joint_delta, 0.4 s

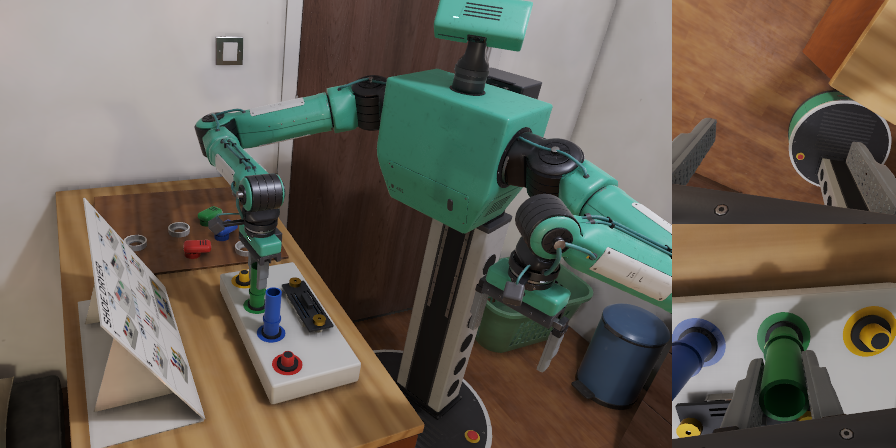R joints 72 36 -79 110 76 -95 85, 529 -128 130, 0 -1 -100, -24 -97 1, 30. L joints 59 73 -42 121 92 -110 45, 454 397 281, 0 0 -100, 0 -100 0, 110. Torso joints 677. Base. Camera 1152 627 833, -65 -58 -49, -70 70 11

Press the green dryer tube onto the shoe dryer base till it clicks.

R503496499498502494502518 L499500499500499501500500 B500500500
